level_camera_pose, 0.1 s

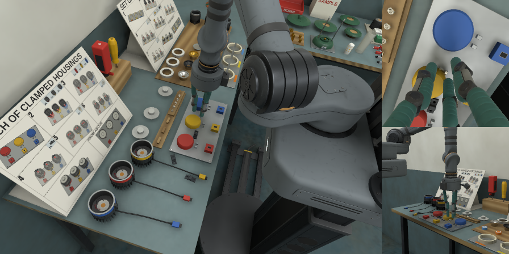R 101 675 625, 0 100 1, 64 -1 77, 26. Base. Camera 1521, 8 78 62, 99 -10 0
R525669406500600501564499577026 B500500500

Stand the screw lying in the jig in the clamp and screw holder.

R526670406500600501564499576026
